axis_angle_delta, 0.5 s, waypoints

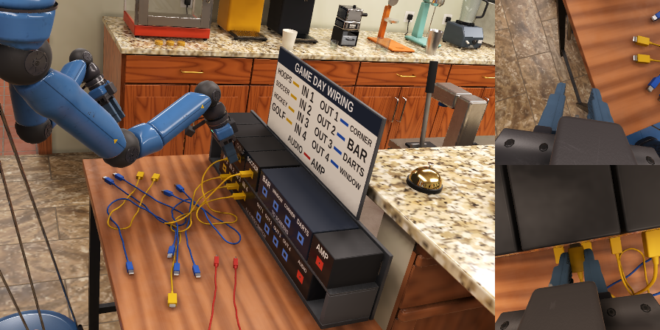R 660 65 948, 44 0 -90, 0 -100 0, 20. L 383 440 921, 52 -29 -81, -46 -89 2, 34. Base. Camera 76 -1300 1662, 38 81 -44, 92 -36 14

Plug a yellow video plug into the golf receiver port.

right position: 1.0 0.0 0.0; gripper: 0.0
base: 0.0 0.0 0.0
